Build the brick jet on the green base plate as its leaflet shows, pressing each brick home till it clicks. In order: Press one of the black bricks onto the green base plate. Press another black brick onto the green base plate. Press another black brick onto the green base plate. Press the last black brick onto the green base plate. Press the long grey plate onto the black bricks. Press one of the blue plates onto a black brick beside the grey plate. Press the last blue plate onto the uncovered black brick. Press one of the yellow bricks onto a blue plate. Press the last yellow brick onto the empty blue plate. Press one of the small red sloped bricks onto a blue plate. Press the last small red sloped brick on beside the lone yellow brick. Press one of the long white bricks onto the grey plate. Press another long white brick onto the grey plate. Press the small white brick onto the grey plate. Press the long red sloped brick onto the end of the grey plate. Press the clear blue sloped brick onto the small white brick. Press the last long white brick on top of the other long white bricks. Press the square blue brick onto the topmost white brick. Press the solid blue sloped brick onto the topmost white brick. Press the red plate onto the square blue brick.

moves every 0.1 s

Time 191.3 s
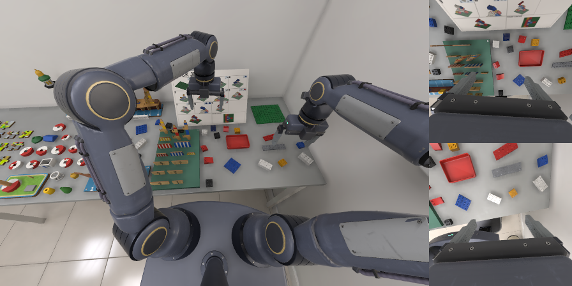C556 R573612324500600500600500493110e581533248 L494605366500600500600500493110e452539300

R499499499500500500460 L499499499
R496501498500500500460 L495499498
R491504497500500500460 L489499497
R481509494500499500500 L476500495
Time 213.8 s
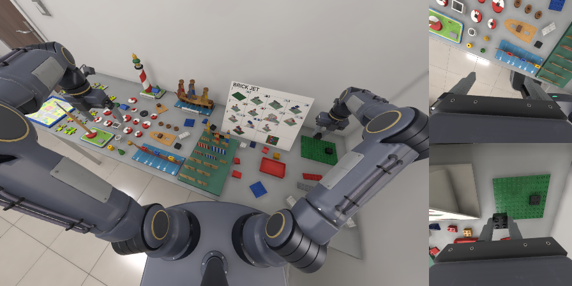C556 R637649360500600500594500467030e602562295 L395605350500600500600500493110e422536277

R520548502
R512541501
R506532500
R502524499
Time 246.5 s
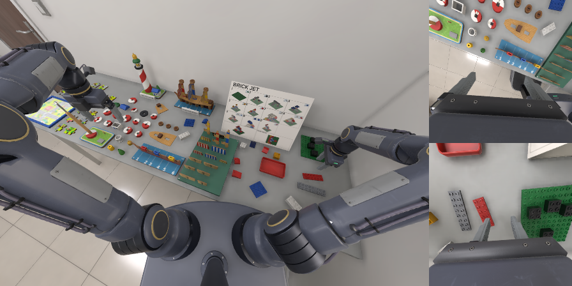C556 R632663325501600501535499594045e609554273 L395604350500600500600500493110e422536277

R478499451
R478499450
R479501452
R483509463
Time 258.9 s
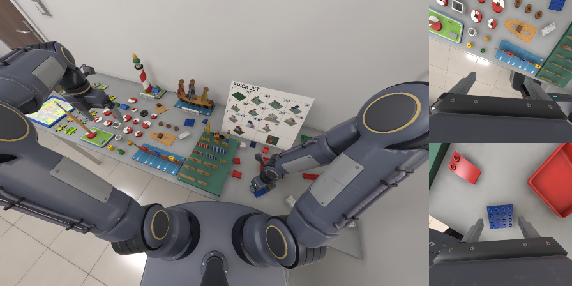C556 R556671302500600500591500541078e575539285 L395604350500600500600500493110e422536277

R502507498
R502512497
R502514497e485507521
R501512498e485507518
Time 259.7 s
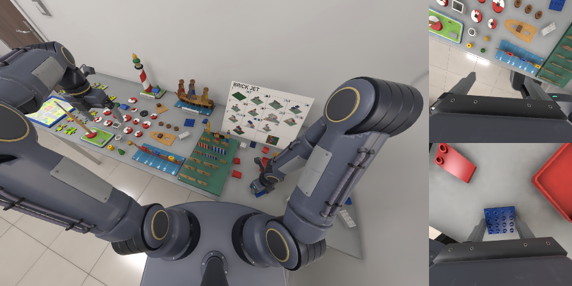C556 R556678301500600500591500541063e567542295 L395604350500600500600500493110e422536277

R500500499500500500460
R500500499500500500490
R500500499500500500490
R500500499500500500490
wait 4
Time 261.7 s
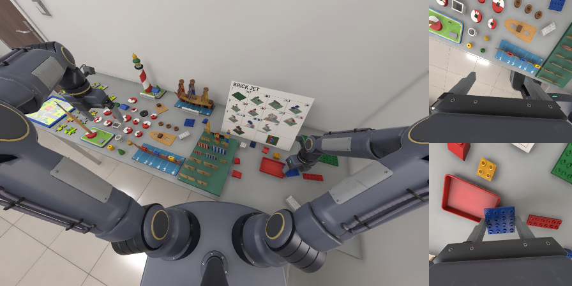C556 R600668322499600500600501510063e595544277 L395604350500600500600500493110e422536277

R546497531500510500500
R546497533500510500500
R544497535501510499500
R543497536501511499500
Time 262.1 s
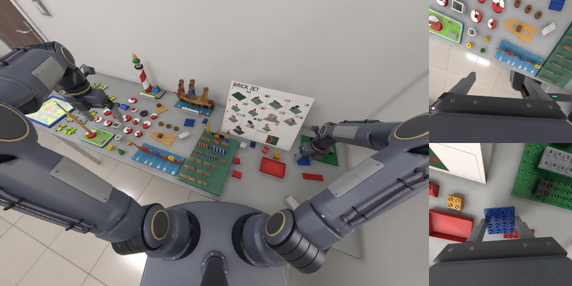C556 R619667337499600500600501495063e601551283 L395604350500600500600500493110e422536277

R541497537500511499500
R541496539500511500500
R540496540501510500500
R539496541501510499500
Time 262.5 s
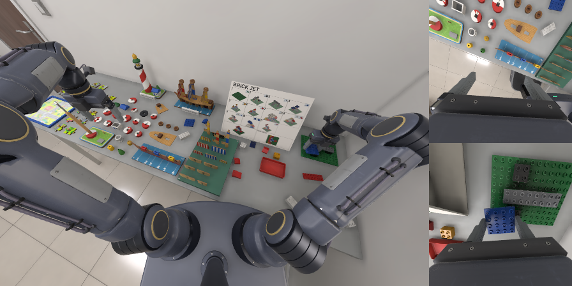C556 R636666353499600500598501480063e605563293 L395604350500600500600500493110e422536277

R536496542501510499500
R534497542501510499500
R529499536501509499500
R522501527501506499500
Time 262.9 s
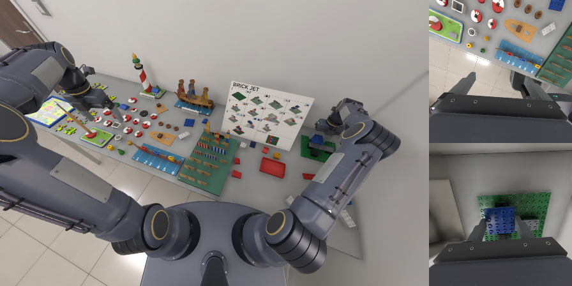C556 R650665368499600500594501467063e608581305 L395604350500600500600500493110e422536277

R512505515501504499500
R505509506
R501507501
hold
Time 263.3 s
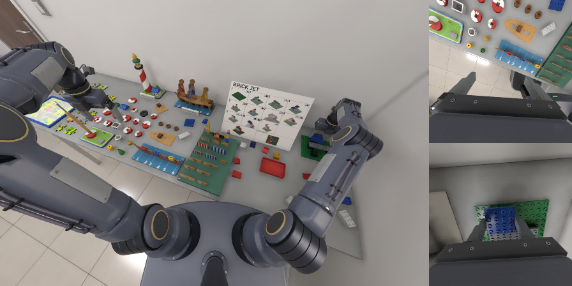C556 R652668371500600501594500465063e608590309 L395604350500600500600500493110e422536277

hold
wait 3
R499498499
hold
hold
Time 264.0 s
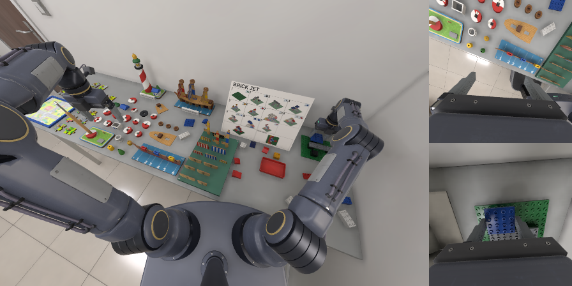C556 R652668371500600501594500465063e608589308 L395604350500600500600500493110e422536277

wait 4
R499501499
R498503498
R498504498
R499503499
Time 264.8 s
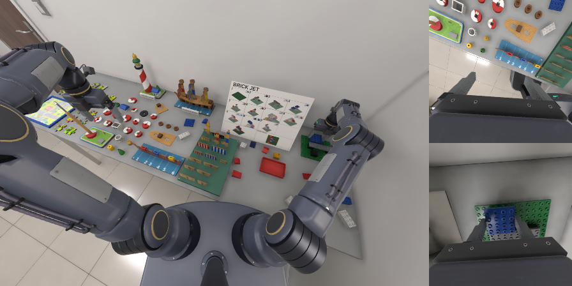C556 R651670371500600501594500465063e608589308 L395604350500600500600500493110e422536277

R499503499
R499503499
R499503499
R499504499
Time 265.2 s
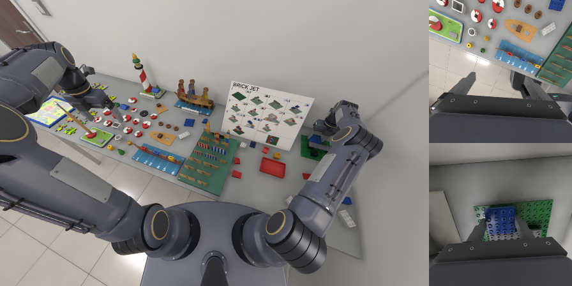C556 R651671371500600501594500465063e608590309 L395604350500600500600500493110e422536277

R499507498
R499511498
R498514497499500501500
R498514497
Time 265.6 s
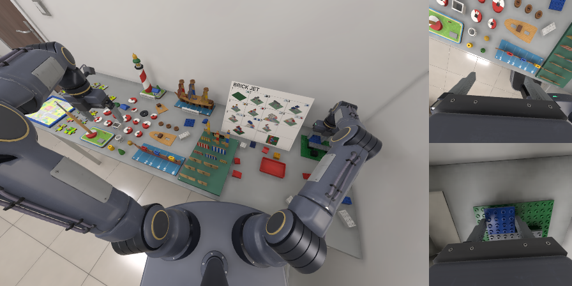C556 R652672372500600501594500465063e609591309 L396605350500600500600500493110e422536278

hold
hold
R499507498
R499501499499499501510
R499499499499499501509
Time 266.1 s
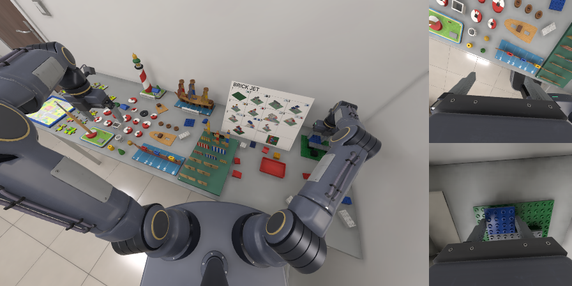C556 R651672371500600501594500465063e609591309 L395605351500600500600500493110e422536278

hold
hold
R500497499
R500492499
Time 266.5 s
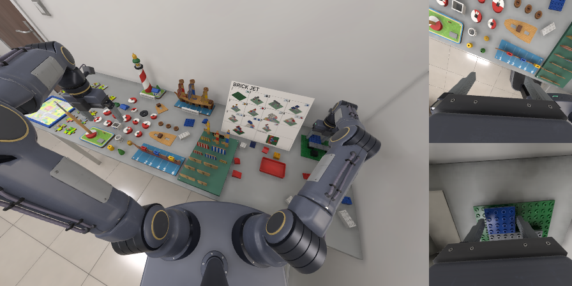C556 R651672371500600500594500465072e608591309 L395604350500600500600500493110e422536277

R500484499
R498468499
R495455499
R491447499
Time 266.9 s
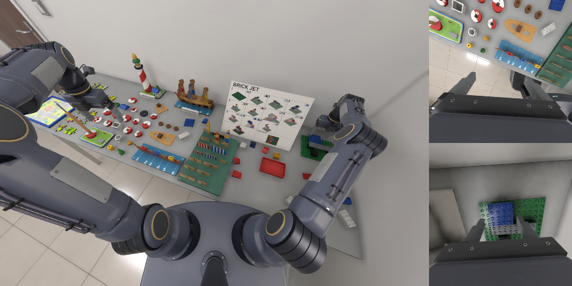C556 R650660371500600500594501465072e607585308 L395604350500600500600500493110e422536277

R488443499500500500506
R485442499500499500500
R482445498
R475448499500499500500
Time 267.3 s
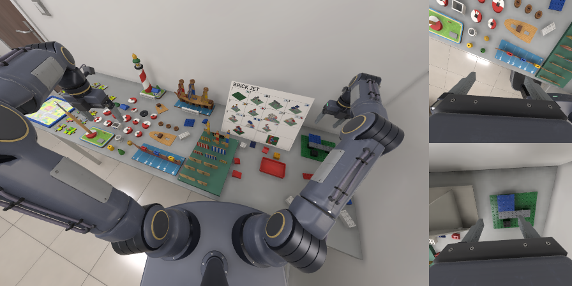C556 R645637371500600500594500466078e603573305 L395604350500600500600500493110e422536277

R466453499500498500500
R455467500500497500500
R446482500500497500500e483470486
R442494500500496500500
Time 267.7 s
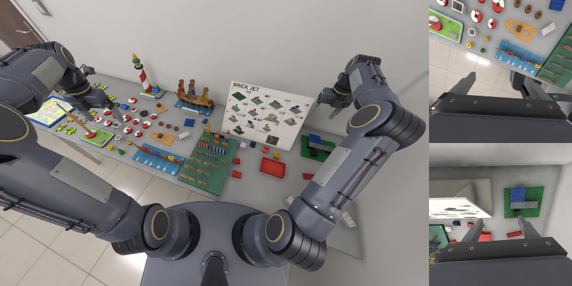C556 R627623372500600500595500469078e595559300 L395604350500600500600500493110e422536277

R442500500500496500500
R441503500500497501500
R441503500500497501500
R441502500500496501500
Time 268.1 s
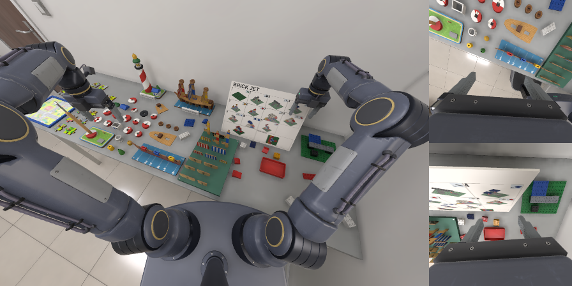C556 R602624373500600500597500474078e588551296 L395604350500600500600500493110e422536277

R442502500500496500500
R440502500500496500500
R442503500500497500500
R440503500500497501500
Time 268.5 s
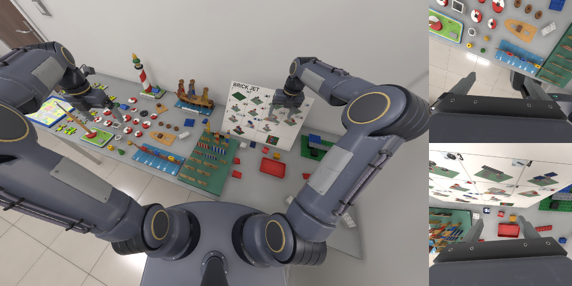C556 R578625373500600500598500480078e580548297 L395604350500600500600500493110e422536277

R443502501500497501500
R441502501500496500500
R442503500500496500500
R441503500500496500500
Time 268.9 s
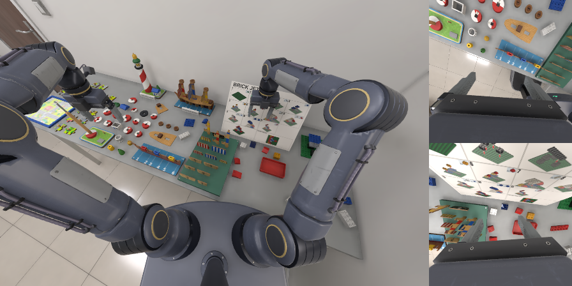C556 R553626374500600500599500485078e571547300 L395605350500600500600500493110e422536277

R441502500500497501500
R442502500500497501500
R442502500500497500500
R441502500500496500500
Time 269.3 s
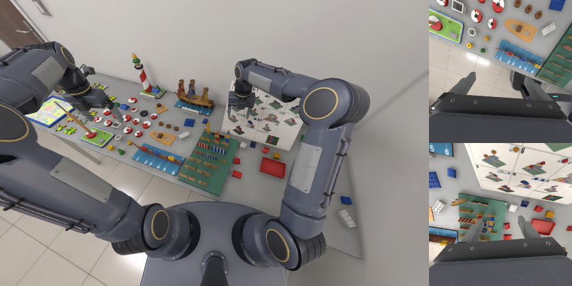C556 R529627375500600500599500489078e560549306 L395605350500600500600500493110e422536277

R441503500500496500500
R442503500500496501500
R443503500501497501500
R442504500501497501500
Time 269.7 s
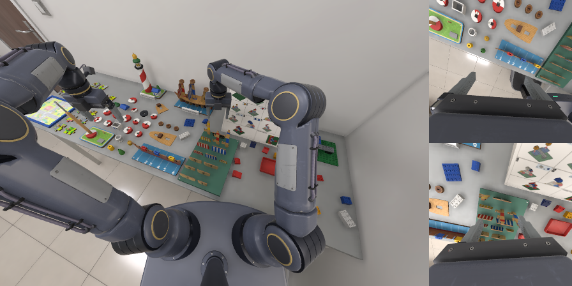C556 R504629376500600500600500495078e545555311 L395605350500600500600500493110e422536277

R443506500500497500500
R444510501500496500500
R444515500500496500500
R449519500500497501500
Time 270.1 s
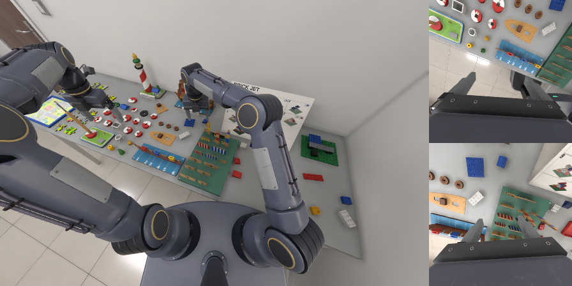C556 R480633377500600500600500500078e528566316 L396605350500600500600500493110e423536277

R456520500501498501500
R469516500501498500500
R482509499
R492504499
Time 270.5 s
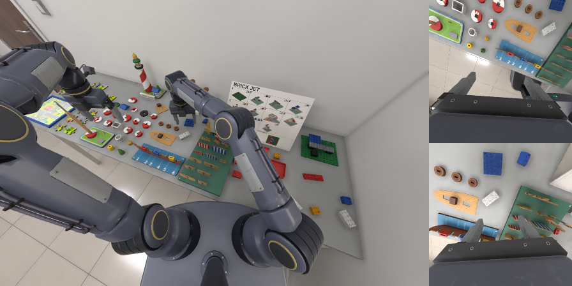C556 R466640377501600500600499502078e516577317 L396605350500600500600500493110e423536277

hold
R501499499500500501500
hold
hold
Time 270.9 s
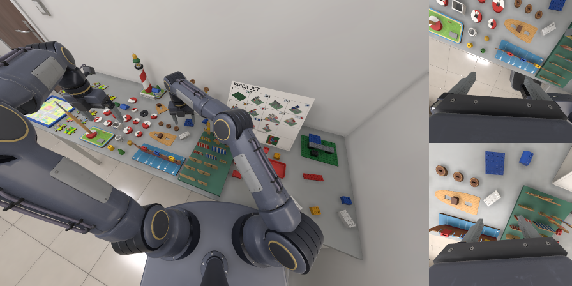C556 R465640377500600500600500502078e515578317 L396605350500600500600500493110e423536277

R501495499e501498502 L501495499e500496502
R501487499e501491502 L501487499e500488502
R501479499e500483501 L501478499e500481501
R501474499e499480500 L501474498e500479501
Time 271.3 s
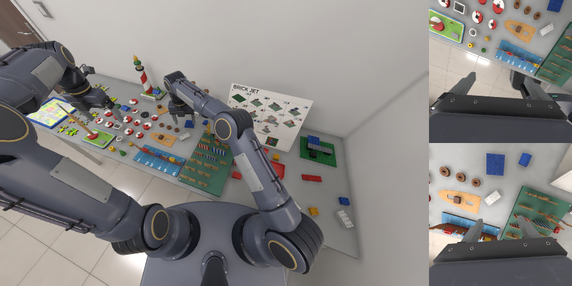C556 R465640377500600500600500502078e516578317 L396604350500600500600500493110e423535277

R501473499e498480500 L501473499e500479501
R501475499e499480500 L501475499e500479502
R501477499e499480500 L501477499e500478502
R501477498e499479500 L501477499e500478502
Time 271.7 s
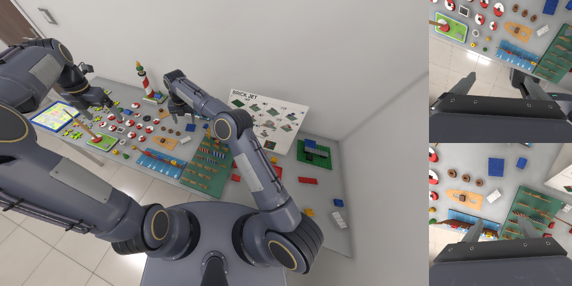C556 R465638378500600500600500502078e516578317 L396603350500600500600500493110e423535277

R502478498e499480500 L501478499e500479502
R501481499e500481501 L501481499e499480502
R501490499e500487502 L502489498e499484502
hold
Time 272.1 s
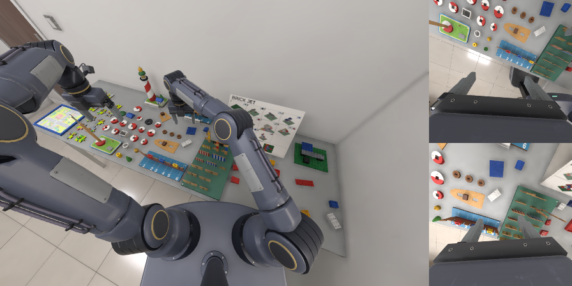C556 R465640378500600500600500502078e516578318 L396604350500600500600500493110e423536277

L501499499
hold
hold
hold
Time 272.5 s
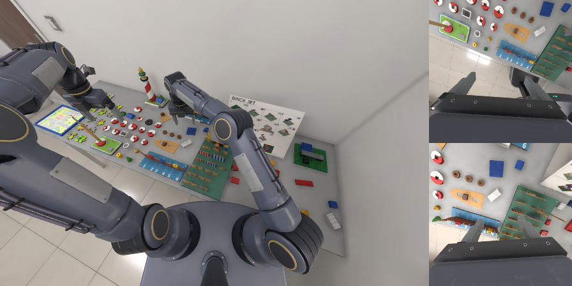C556 R465640378500600500600500502078e516578318 L396605350500600500600500493110e423536277

B503503498
B511512491
B522523482
B532533474
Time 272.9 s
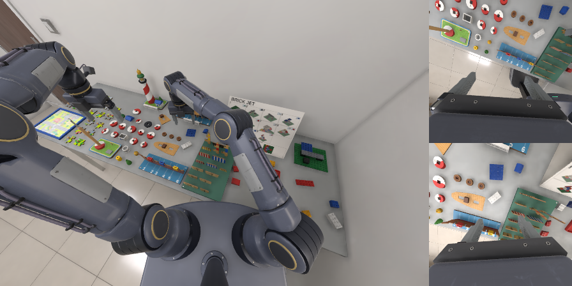C556 R464640378499600500600501502078e515579319 L395604351500600500600500493110e422536279

B538540470
B540543467
B540542467
B535536471
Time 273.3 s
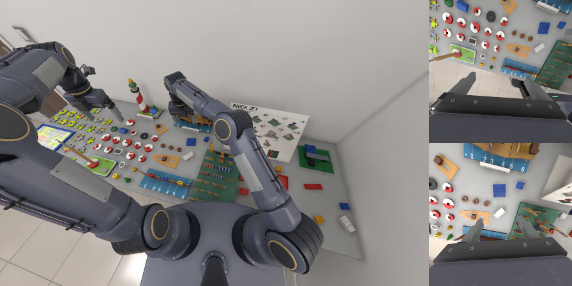C556 R465641378500600500600500502078e516579317 L396605350500600500600500493110e423536277

B527528478
B516517486
hold
hold
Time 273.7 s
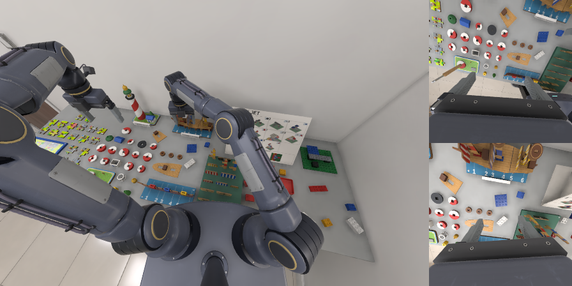C556 R465640377500600500600500502078e517577316 L396605349500600500600500493110e423535275

hold
hold
hold
hold
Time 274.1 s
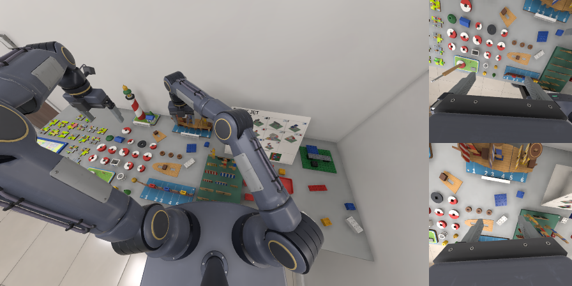C556 R465640378500600500600500502078e516578317 L396605350500600500600500493110e423536277

hold
R501506498
R501515498 L501499499
R501531498
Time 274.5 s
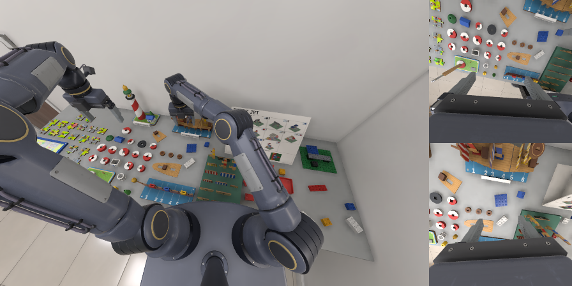C556 R465643377500600500600500502078e516579318 L396605350500600500600500493110e423536277

R501543498
R501552497
R501556497
R501558497
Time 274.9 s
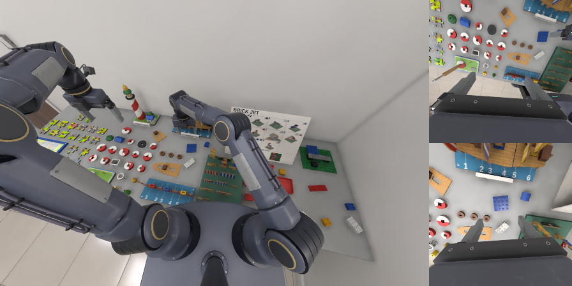C556 R465664377500600500600500502078e516585320 L396605350500600500600500493110e423536277

R501558497
R501554498
R501550498
R501535499
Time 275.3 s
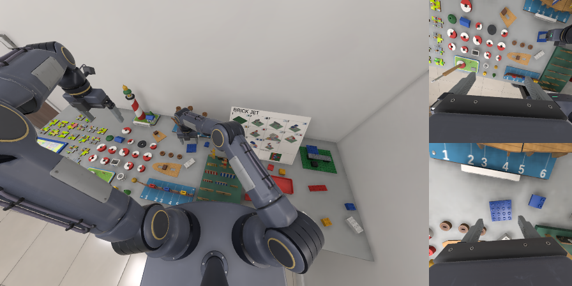C556 R465688376500600500600500502078e513598323 L396605350500600500600500493110e423536277

R501521499
R501509499
hold
hold
hold
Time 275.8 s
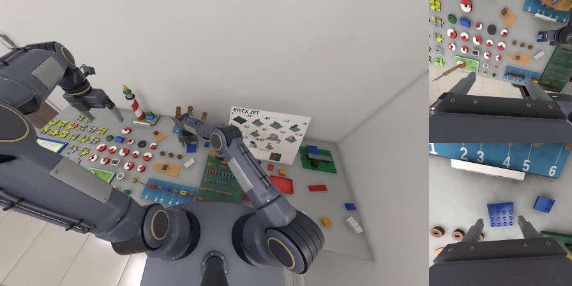C556 R465693376500600500600500502078e513602323 L396605350500600500600500493110e423536277

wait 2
R502499498
hold
R502499499
hold
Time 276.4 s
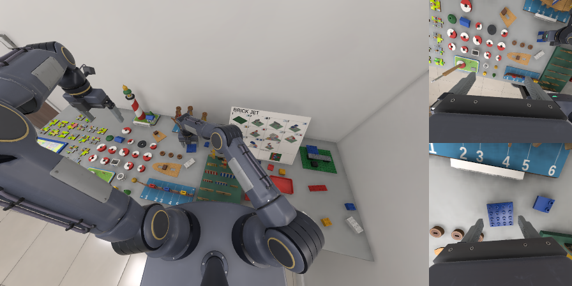C556 R465693376500600500600500502078e513601323 L396605350500600500600500493110e423536277

hold
R501502500
R502506500
R502512500
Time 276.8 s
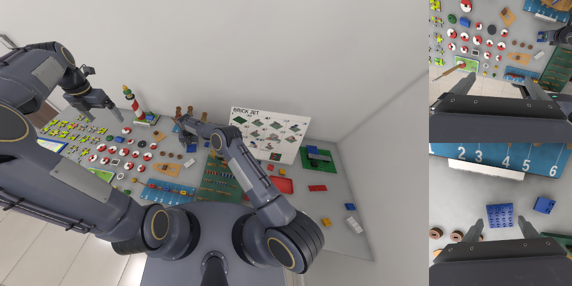C556 R465695376500600500600500502078e513603323 L396605350500600500600500493110e423536277

R502515500
R502512499
R501507499500500500460
R500503500500500500460
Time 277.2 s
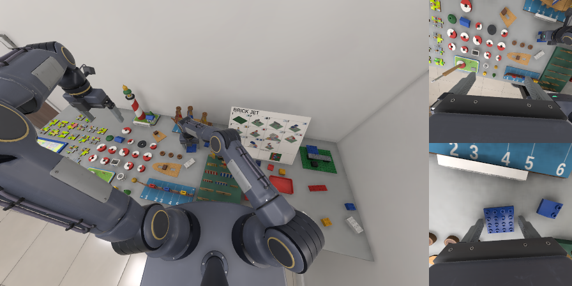C556 R465700377500600500600500502078e512607323 L396605350500600500600500493110e423536277

R500501500500500500460
hold
R501499499500500500460
R501499499500500500490
R501499499500500500490
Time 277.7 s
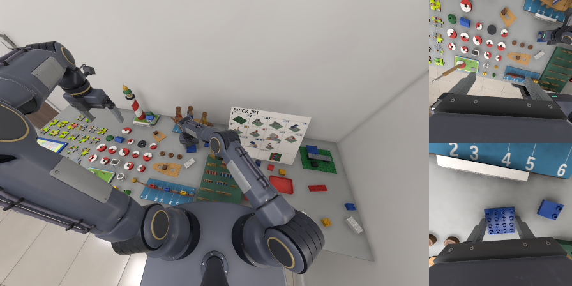C556 R465700377500600499600500502063e512608323 L396605350500600500600500493110e423536277

R501499499501500500490
hold
hold
hold
hold
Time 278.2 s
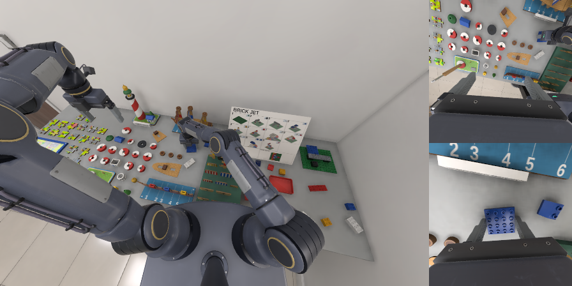C556 R465700377500600500600500502063e512608323 L396605350500600500600500493110e423536277

R502493498
R504486498
R515479497
R528476494500501500500
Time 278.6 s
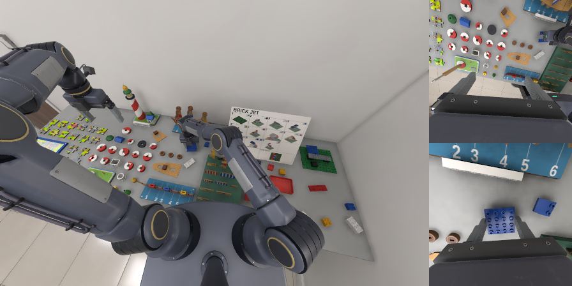C556 R468696376500600500600500502063e514601324 L396605350500600500600500493110e423536277

R540473493499502501500
R546471491499502500500e539455503
R549471491
R548471490500501500500
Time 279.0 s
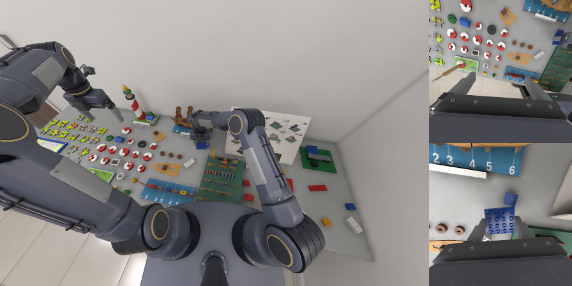C556 R485685373500600500600500500063e529582325 L396605350500600500600500493110e423536277

R550471490500502500500
R549472490499502500500
R551474490499502500500
R553478490
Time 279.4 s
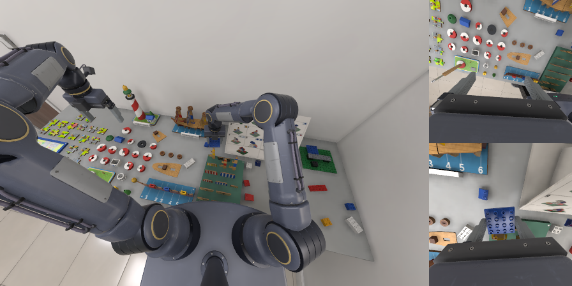C556 R506673369499600500600501497063e545566320 L395605350500600500600500493110e423536277

R553483490500502499500
R554486490
R555489489500502500500
R557492489
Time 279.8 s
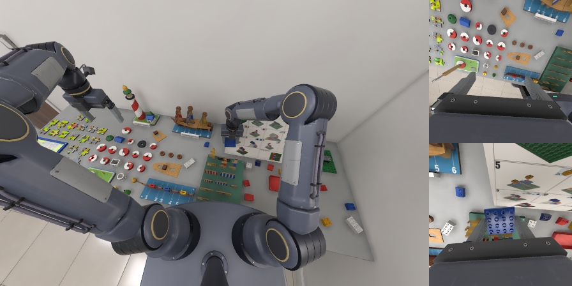C556 R528667365500600500600500495063e559557314 L395605350500600500600500493110e422536277

R557494489500502500500
R556496490
R555497490500502500500
R555498490499502500500
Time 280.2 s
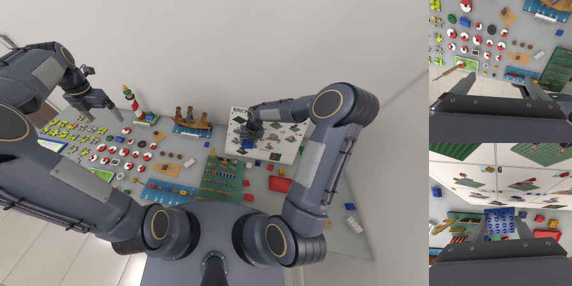C556 R551665360499600500600501493063e573553307 L395605350500600500600500493110e422536277

R557499489499502499500
R556500489500502499500e529499485
R557500489500502500500
R557499489500502500500
